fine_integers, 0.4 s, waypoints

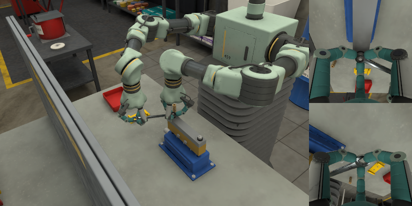R 599 -29 161, 1 -2 -100, 10 -99 2, 19, tips 0 -17 131, 14 7 131, -17 11 132. L 469 33 159, 1 -2 -100, 83 56 0, 17, tips 0 17 131, 15 -8 132, -14 -8 131. Base. Camera 893 621 777, -40 -69 -60, -83 55 -7
59910,-2909,16121,31197,1549,170,1935,0,-1743,13102,1406,691,13107,-1671,1086,13189,46870,3283,15904,14693,27539,-237,1707,0,1682,13148,1506,-790,13151,-1358,-803,13124,0,0,0

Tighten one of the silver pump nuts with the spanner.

59881,-2826,15745,31397,1427,9,411,0,-1462,13002,1008,1065,13074,-1133,219,12683,46812,3234,15763,14795,27732,-47,227,0,1327,12982,883,-498,12793,-925,-520,12866,13,2,0
